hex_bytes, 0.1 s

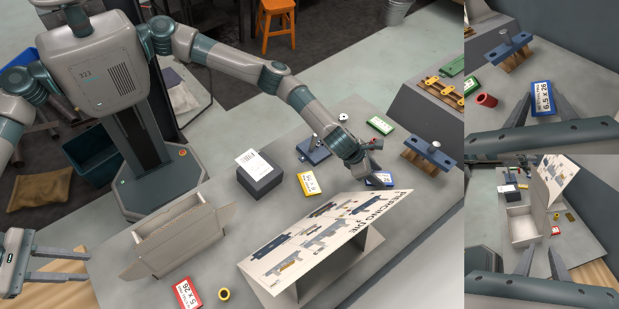R -386 692 170, 66 74 10, 15 0 -99, 36. L 456 885 501, 68 73 -5, -8 0 -100, 56. Base. Camera 905, -4 82 57, 100 5 0

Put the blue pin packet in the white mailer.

800800800800800800B888178107547DF7F4831A1C800800800
